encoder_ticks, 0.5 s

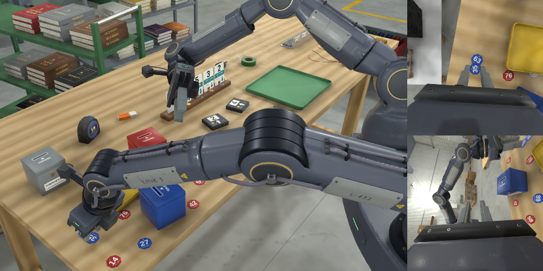R joints 14 57 -2 63 54 93 130, 572 -130 207, -12 98 -18, 28 -14 -95, 22. L joints -6 76 -2 40 -11 45 161, 747 91 30, 35 -19 -92, -47 -88 0, 25. Torso joints 523. Camera 454 663 700, 6 -82 -57, -100 -8 0
2210,2700,2030,2760,2657,3105,3527,22,1985,2917,2024,2500,1922,2556,3874,25,523

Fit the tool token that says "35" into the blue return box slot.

2210,2700,2030,2759,2657,3105,3528,22,1960,2952,1987,2427,1922,2622,3958,43,523
